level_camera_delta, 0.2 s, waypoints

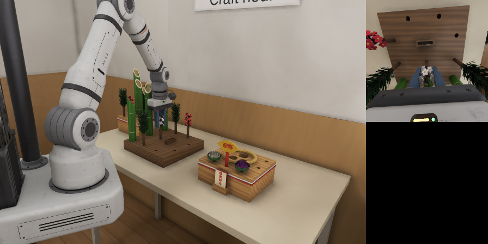R -100 388 1144, 0 100 -1, -67 -1 -74, 28. Base. Camera 507, 0 31 95, 100 -1 0

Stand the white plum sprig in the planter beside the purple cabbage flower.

R500494500500500500497 B500500500
